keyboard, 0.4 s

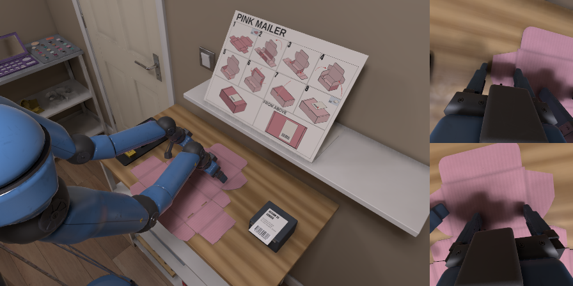R -5 938 798, 32 88 34, 73 0 -69, 94. L -100 939 935, 39 86 32, 72 -7 -69, 60. Base. Camera 1808, 0 70 72, 100 0 0

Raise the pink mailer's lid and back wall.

R> f12 w1 k1 j1 L> d2 f2 s3 x1
